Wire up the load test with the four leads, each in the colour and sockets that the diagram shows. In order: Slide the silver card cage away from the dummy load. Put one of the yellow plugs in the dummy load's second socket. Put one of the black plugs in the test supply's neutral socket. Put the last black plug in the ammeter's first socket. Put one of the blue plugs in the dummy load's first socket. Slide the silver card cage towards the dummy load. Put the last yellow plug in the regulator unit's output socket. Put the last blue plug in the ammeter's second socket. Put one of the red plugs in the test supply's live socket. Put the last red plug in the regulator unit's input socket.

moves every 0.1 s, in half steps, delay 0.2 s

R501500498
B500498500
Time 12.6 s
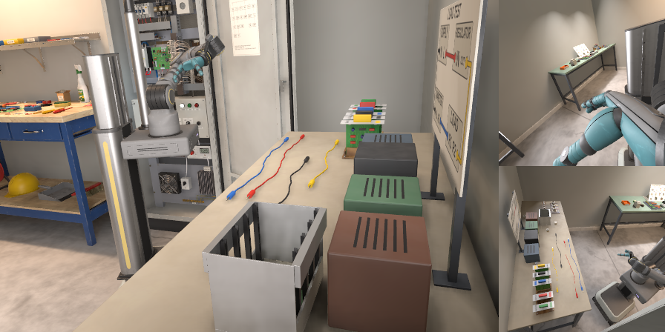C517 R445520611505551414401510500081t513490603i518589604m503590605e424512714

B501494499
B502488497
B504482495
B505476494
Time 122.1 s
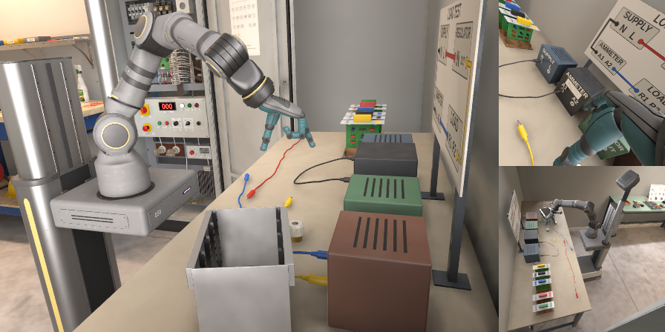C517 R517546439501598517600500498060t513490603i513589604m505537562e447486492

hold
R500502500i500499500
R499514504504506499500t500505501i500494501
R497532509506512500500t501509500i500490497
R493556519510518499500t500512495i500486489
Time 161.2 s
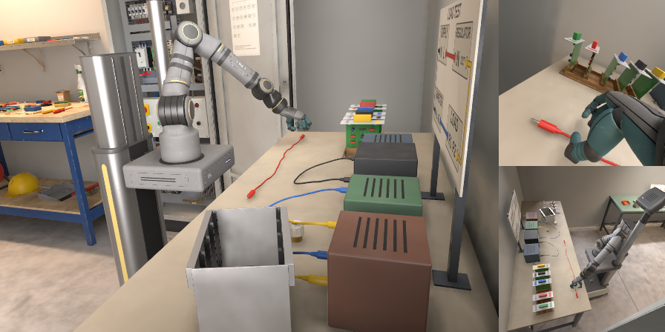C517 R545578608518592534589500454017t514519590i514560591m506536562e451488591

hold
hold
R507506510500494500500
R515516522500488500500
R523532535500484500500
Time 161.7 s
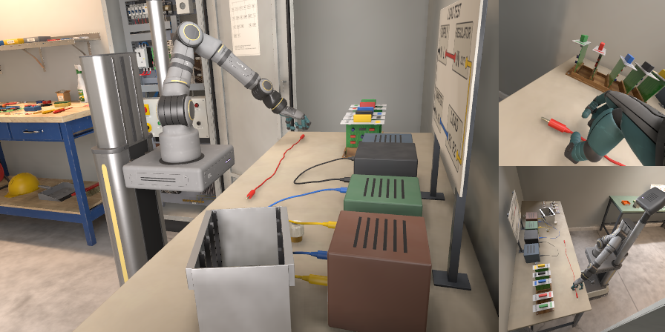C517 R545578609517592535590500456017t514519590i514560591m506536562e452488591

R527544538500482500500
R520546529500486500500
R511540515
R503526503
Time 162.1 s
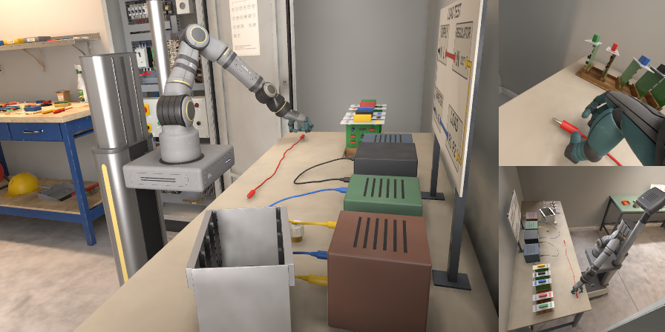C517 R548584615514592536593500464017t514519590i514560591m506536562e459491593

hold
hold
Rm499500502
hold
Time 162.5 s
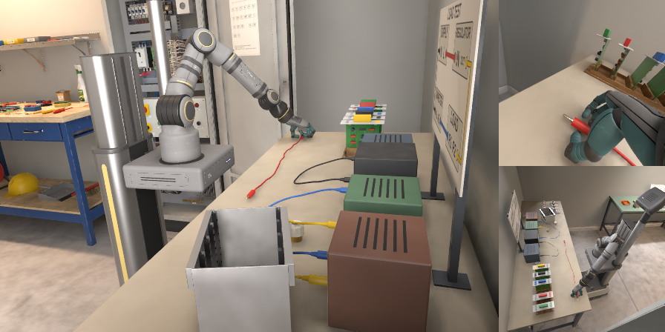C517 R549588617513592536594500466017t514519590i514560591m506536561e461493594

Rt500503500i500497500
Rt500505500i500495500
hold
Ri501495500
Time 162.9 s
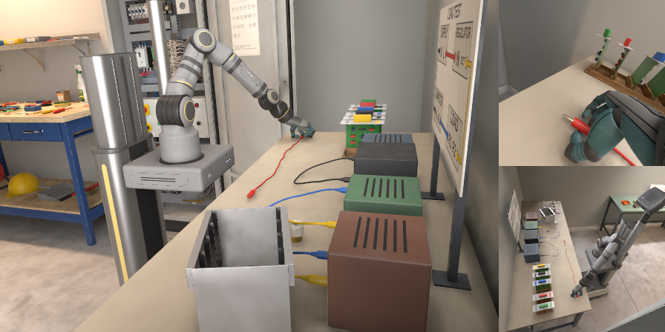C517 R549588617513592536594500466015t514520590i514558591m505536561e461493594

Rt501502500i501495500
Ri501495500
Rt500502500i500495500
Rt500503500i500495500
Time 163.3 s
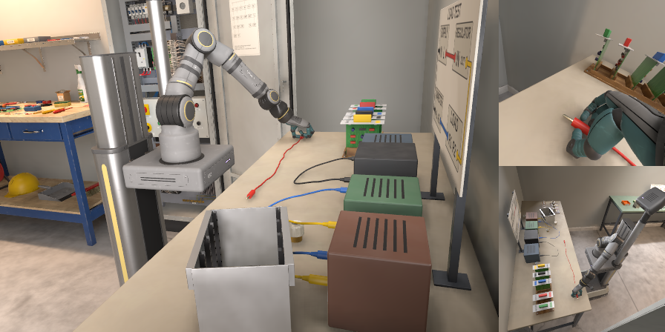C517 R549588617513592536594500466008t515524591i515552592m505536561e461493594

Rt500504500i500495500
Rt500499500i500499500
Rt501508496i502492495m501501500
Rt502518490i504484488m501500498
